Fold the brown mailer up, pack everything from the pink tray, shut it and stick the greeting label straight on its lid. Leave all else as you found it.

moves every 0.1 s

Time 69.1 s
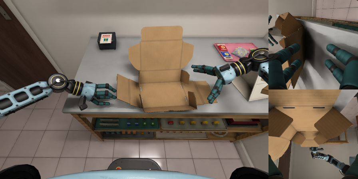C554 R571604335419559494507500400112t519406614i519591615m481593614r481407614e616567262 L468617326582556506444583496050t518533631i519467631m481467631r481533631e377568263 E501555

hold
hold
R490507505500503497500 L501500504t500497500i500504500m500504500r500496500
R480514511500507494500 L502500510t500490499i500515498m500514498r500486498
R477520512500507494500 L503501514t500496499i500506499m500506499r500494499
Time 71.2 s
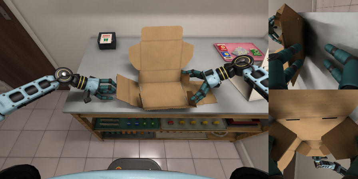C554 R564616340424565500499500400112t519419622i519584620m481583621r481419622e613571264 L470618334582556505444583497043t518530631i519470631m481470631r481530631e381571270 E501555

R501499500t500512508i500488508r500513508
Rt500511506i500487507r500511506
R501499499t500513504i500487505r500511504
R501499499t500513503i500488504r500510502
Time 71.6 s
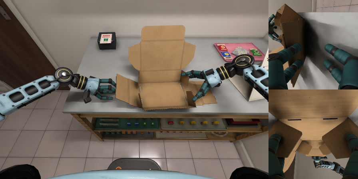C554 R565615340424565500500501400112t519431629i519568629m481589617r481434630e613571264 L470618334582556505444583497043t518530631i519470631m481470631r481530631e381571270 E501555

R501499499i500491502
R501499500499499500500t499508504i500480504m500483510r500518503
R501498500t499520505i500464502m500467515r500534501
Rt500531504i500450496m500451516r500549496
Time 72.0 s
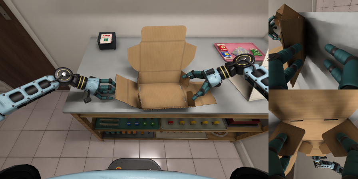C554 R566615341424565499501500400088t519443633i519547634m481578624r481454634e613571265 L470618334582556505444583497043t518530631i519470631m481470631r481530631e381571269 E501555

R501499499500499500500t500530500i500459494m500454510r500540494
R501499499t500518498i500482497m500455505r500518497
Rt500498498i500510502m500476499r500490502
R500499500t500484500i500527505m500500499r500473505
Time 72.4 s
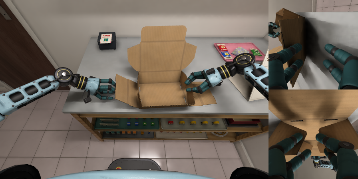C554 R566615340424565499502500400028t519470633i519515631m481527635r481486631e613571265 L470618334582556505444583497043t518530631i519470631m481470631r481530631e381571269 E501555

R500500500500499500500t500477499i500535502m500522498r500464502
Rt500481499i500531500m500526499r500470500
Rt500501497i500513497m500511497r500489496
Rt500496498i500517496m500516496r500485496
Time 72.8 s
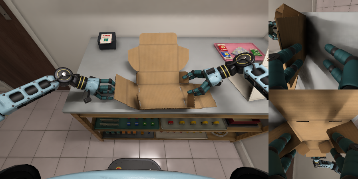C554 R566615341424565498502499400082t519449632i519547633m481547633r481453633e613571266 L470618334582556505444583497043t518530631i519470631m481470631r481530631e381571270 E501555

Rt500491499i500517497m500518496r500482496
Rt499487499i500513499m500520496r500480496
Rt499490499i500505500m500515497r500485497
hold
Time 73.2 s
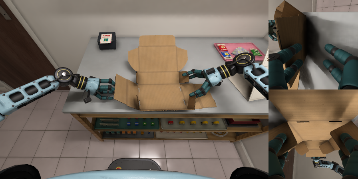C554 R566615341424565498502499400106t519439631i519561630m481564629r481436629e613571266 L470618334582556505444583497043t518530631i519470631m481470631r481530631e381571270 E501555

Ri500498501m500504499r500496499
Rm500501500r500499500
Rt500500499m500499501r500502501
Rt500501500i500497501m500498501r500504501
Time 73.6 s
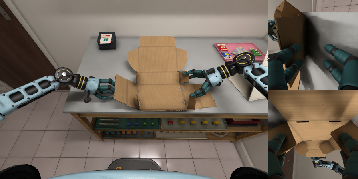C554 R566615341424565497502499400107t518437630i519561631m481566629r481433629e613571266 L470618334582556505444583497043t518530631i519470631m481470631r481530631e381571270 E501555

Rt500502500m500497502r500506502
R499500500502500501500t500503501i500497501m500496502r500506502 L500500499500500499500
Rm500496502r500505502
Rt500502501m500496501
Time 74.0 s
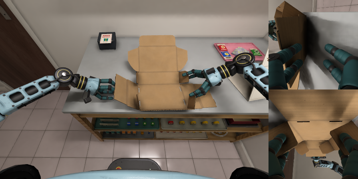C554 R566615341424564498503500400103t518440631i519559631m481562631r481439631e613571266 L470618334583556505444583497043t518530631i519470631m481470631r481530631e381571269 E501555

R499500499t500502500i500498500m500496500
Rr500502500
hold
hold
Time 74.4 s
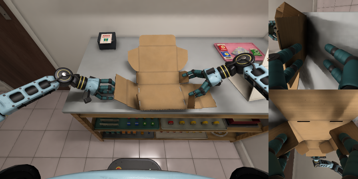C554 R566615341423564498503500400101t519441631i519558631m481558631r481442631e613571266 L470618334583556505444583497043t518530631i519470631m481470631r481530631e381572269 E501555

R508492498t500499500i500501500m500502500r500499500 L480492498500502505500t500497500i500503500m500502500r500498500
R516484498500501500500t500492500i500508500m500509500r500492500 L464482496499503511500t500495500i500505500m500505500r500495500
R521477498498505498500i500509500m500509500 L465468496499504519500t500495500i500505500
R519474499495510495500t500495500i500506500m500506500 L479457496499504526500t500496500i500505500m500504500r500496500
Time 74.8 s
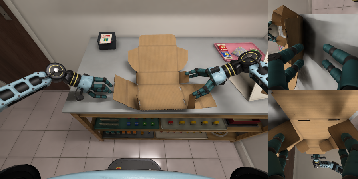C554 R570611341424565499501500400112t519435631i519564631m481565631r481436631e614569264 L462613333577564503436577498036t518526631i519474631m481473631r481526631e378566267 E501555

R513472502491520490500m500501500 L499451495501505532500t500497499i500504499m500503500r500497500
R507471505487529486500 L514451493505507535500t500492498i500512497m500511498r500489498
R503470506484536483500 L530462485513516533500t500497499i500504499m500503499r500497499
R500470506483538482500 L543476477519525530500t500501501i500498501m500500501r500501501
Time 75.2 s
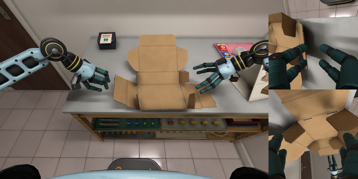C554 R574602342436576510471488405112t519434631i519566631m481566631r481434631e618562261 L464599330549587501413549508021t518519630i519482630m481481630r481519630e382559277 E501555

R498471507482539482500 L551486470523533527500t500504501
R496475507482540482500 L554490467524536526500
R491485508482540482500 L554491466524538525500m500499500r500501500
R486496508483540482500 L554494465524538525500
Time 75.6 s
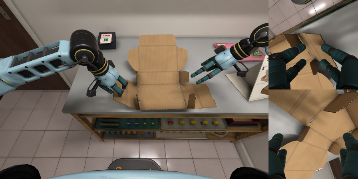C554 R573594345460590517430481432112t519434631i519566631m481566631r481434631e617558264 L481595321522597512415513552030t518523631i519477631m481477631r481523631e396556293 E501555

R482503508483540481500 L554502465524538524500
R480506508483540481500 L554511465524537524500e577482534
R479507509482540481500e467503546 L554519465524538524500
R480506508483537482500 L553524464524538525500
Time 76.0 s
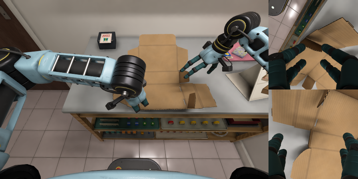C554 R568596348487599509404490474112t519434631i519566631m481566631r481434631e609559277 L499597310504594534448473581030t518523631i519477631m481477631r481523631e422549305 E501555

R486503506489526487500 L553525464523538524500e594479505
R492502502494514492500 L550525465522536523500e592479494
L535518475516525516500e565484491
L518510485509514508500
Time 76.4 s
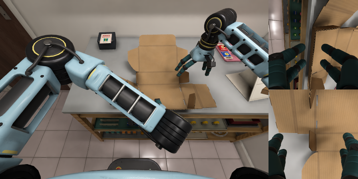C554 R565597349500600500400500498112t519434631i519566631m481566631r481434631e602559285 L515605299498582557494443582030t518523631i519477631m481477631r481523631e452543305 E501555

R498499499
hold
hold
hold
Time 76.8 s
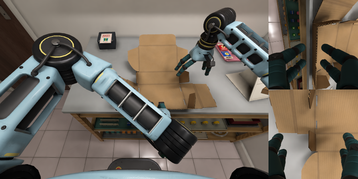C554 R565597350500600500400500498112t519434631i519566631m481566631r481434631e602559285 L517606298499581559498441581030t518523631i519477631m481477631r481523631e455543305 E501555

R501503500t500512500i500488500m500488500r500512500 L500502506494500500500t500495500i500505500m500505500r500495500
R502508502 L499505514488500500500
R501511504t500511500i500489500m500489500r500511500 L498507522484499499500t500495500i500506500
R501512505t500511500i500490499m500490499r500510499 L497509523484499499500t500495500i500506500m500505500r500495500
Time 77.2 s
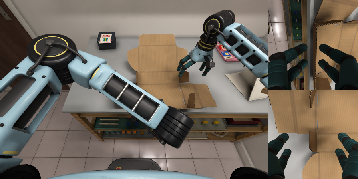C554 R565599351500600500400500498093t519446631i519555632m481555632r481445632e602560286 L516608302498586550498450586021t518519631i519482631m481481631r481519631e450544306 E501555

R501512505t500512500i500490500m500490500r500511500 L498514520489500499500t500496500m500505500r500495500
R502513504t500511500i500490500m500489500r500511500 L498520516t500497499i500506498m500505498r500495498
R502513502t500511500i500489500m500489500r500511500 L499525512t500490496i500516493m500515494r500485494
R500514500t500504500i500489500m500489500r500511500 L499526511t500497499i500505498m500504499r500496499
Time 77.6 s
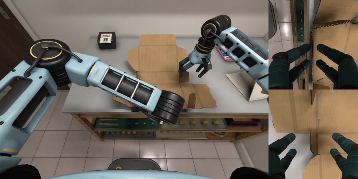C554 R566604352500600499400500498068t519459631i519544632m481543632r481457631e601561286 L516614308499591541498459591007t518513630i519490629m481489629r481512629e445548306 E501555

R499514500t500505500i500496500m500496500r500504500 L499518508t500494498i500509496m500509497r500491497
R499514500t500503500i500496500m500496500r500504500 L498510504500500500500t500505502i500492503m500493503r500506503
R499514499i500496499m500496499r500504499 Lt500505502i500491503m500492503r500507503
R499513499t500510498i500484497m500484497r500516497 Lt500506503i500490504m500492504r500508504
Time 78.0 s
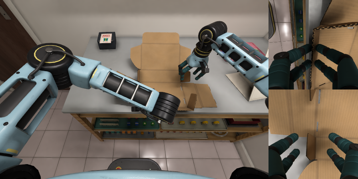C554 R566609352500600499400500498057t519464631i519537631m481537631r481463631e601563285 L516619310499591541498459591008t518513630i519489630m481488630r481512630e445550307 E501555

R499509499t500504499i500495499m500495499r500505499 Lt500502501i500496501m500497501r500503501
Rt500499500i500502500m500502500r500498500 Lt500499500i500500501
Rr500493501 Li500501500
R499500499m500505501 Li500501500m500501500r500499500
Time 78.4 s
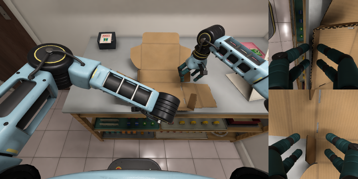C554 R566611352500600500400500498051t519466631i519533631m481533631r481467631e601564285 L516619310499591541498459591013t518514631i519485631m481485631r481515631e445550306 E501555

hold
hold
R500499499500501500500 L499499500505501500500t500495500i500506500m500505500r500494500
R501498500500503500500 L499500501510503500500m500506500
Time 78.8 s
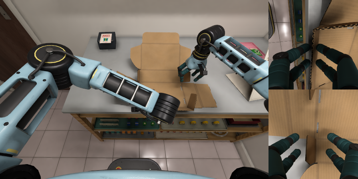C554 R566612352500600500400500498053t519465631i519535631m481535631r481465631e601564285 L516619311499590544499456590008t518512631i519488631m481488631r481512631e445550306 E501555

R502498501500504500500 L499501501514504499500t500495500i500506500r500494500
R502498501501504500500 L499501501515504499500t500495500i500506500m500506500r500494500
L499500501511503499500t500495500i500506500m500506500r500495500
Lt500491496i500514493m500515493r500486493
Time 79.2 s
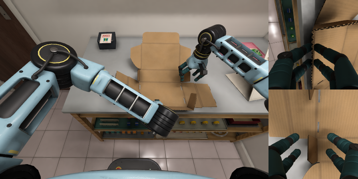C554 R567611353500600500400500502053t519465631i519535631m481535631r481465631e601564285 L516619312502583556502444583000t518508632i519492632m481492632r481508632e448549306 E501555

R499499500500501500500 Lt500483489i500528481m500528481r500472481
Lt500476482i500537470m500537470r500463470
R499499499 Lt500477484i500535472m500535472r500465472
hold
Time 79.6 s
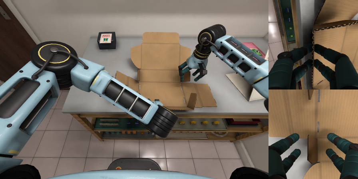C554 R567611353500600500400500503053t519465631i519535631m481535631r481465631e601564285 L516619312502582557502443582000t518506629i519494631m481494631r481506631e448548306 E501555

Lt500477486i500534473m500534473
hold
L498500498
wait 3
Rt500498500i500502500m500492500r500508500
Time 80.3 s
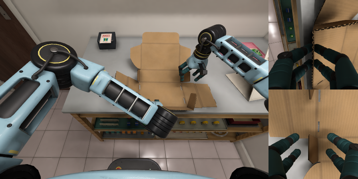C554 R567611353500600500400500503053t519465631i519535631m481535631r481465631e601564285 L516619312502582557502443582000t518506630i519494631m481494631r481506631e448549306 E501555

Rm500492502r500507502
Rt500498500m500490501r500509501
Rm500490500r500510500
Rm500488499r500511499
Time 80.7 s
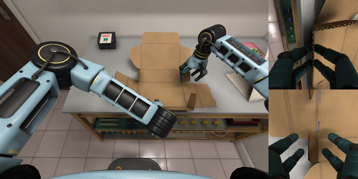C554 R567611353500600500400500503057t519463631i519536631m481525632r481474632e601564285 L516619312502582557502443582000t518506630i519494631m481494631r481506631e447549306 E501555

Rm500488498r500511499
Rm500489498r500510499
Rm500489498r500510498
Rm500490498r500510498
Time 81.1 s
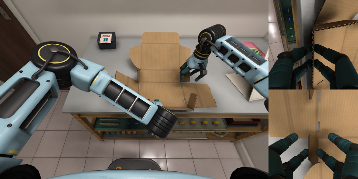C554 R567611353500600500400500503057t519463631i519537631m481512630r481486631e601564285 L516619312502582557502443582000t518506630i519494631m481494631r481506631e447549306 E501555

Rr500509498
hold
Rm500495499r500509498 Lt500478487r500465472
Rm500492498r500510497
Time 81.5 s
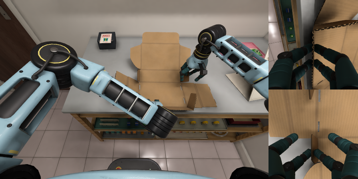C554 R567611353500600500400500503057t519463631i519537631m481508630r481492630e601564285 L516619312502582557502443582000t518506630i519494631m481494631r481506631e448549306 E501555

Rm500490497r500510497
Rm500488496r500512495
R499499497m500487494r500514493 L499498501497500501500
R498499492m500486493 L499496504490500501500
R497499488 L499495508484500501500
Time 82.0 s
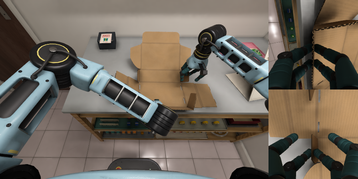C554 R567611352500600500400500503057t519463631i519537631m481507631r481493631e601564284 L516619312501584554502446584000t518506630i519494631m481494631r481506631e446548306 E501555

R497500485 L499494509481500500500
R497501485 L499495510480500500500
R497502485 L500495510480500500500
R497504485 L500496510480500500500
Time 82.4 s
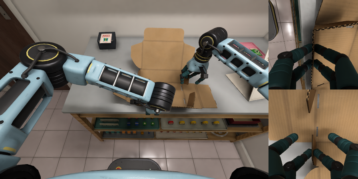C554 R566611348500600501400500503057t519463631i519537631m481507631r481493631e604564281 L516618314501593536502464593000t518506630i519494631m481493631r481506630e441549307 E501555

R497505486 L500496511480500501500
R497506486 L499497511480500501500
R497507487 L500498511479500500500
R496508487 L500499509483500500500
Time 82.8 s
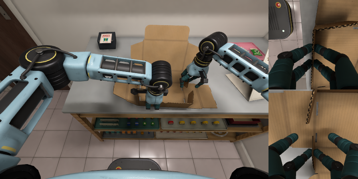C554 R565613343500600501400500503057t519463631i519537631m481507630r481493631e606565279 L516617318500600510503490599000t518506630i519494631m481493631r481506630e440552307 E501555

R497508488
R497509488 L499499502496500500500m500535472
R497510489
R497509491
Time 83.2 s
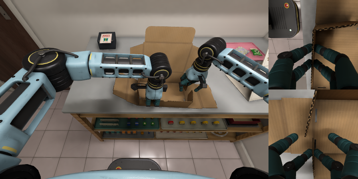C554 R565616340500600501400500503057t519463631i519537631m481507630r481493631e608566277 L516616320500600501503499600000t518506630i519494631m481493631r481506630e441553307 E501555

L499500499
hold
hold
R499500499
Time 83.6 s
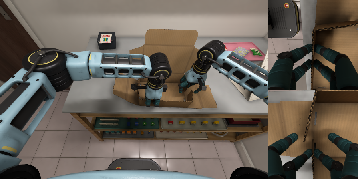C554 R564618338500600500400500503057t519463631i519537631m481507630r481493631e608566276 L516617320500600501503499600000t518507630i519494631m481493631r481506630e441553307 E501555

hold
Rt500508500i500492500m500497498r500504498
Rt500516502i500492502m500495497r500506496
Rt500516501i500489501m500494496r500508496
Rt500516500i500489500m500492495r500510495
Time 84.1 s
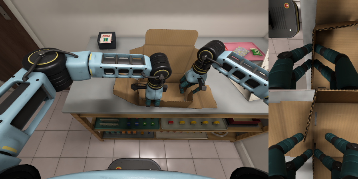C554 R564618338500600500400500503037t519476632i519529632m481507630r481492630e608566276 L516617320500600501503499600000t518507630i519494631m481493631r481506630e441553307 E501555

Rt500518497i500488499m500490494r500512494
Rt500516497i500488499m500488494r500514493
Rt500510498i500489499
Ri500489498m500488495
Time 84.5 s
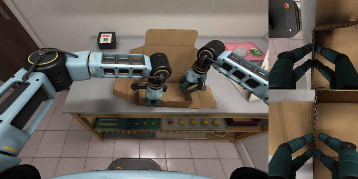C554 R564618338500600500400500503005t519495630i519516631m481507629r481493630e608566276 L516617320500600501503499600000t518506630i519494631m481493631r481506630e441553307 E501555

hold
hold
Rt500501499i500488496m500496499r500503499
Rt500502499m500493499r500505499
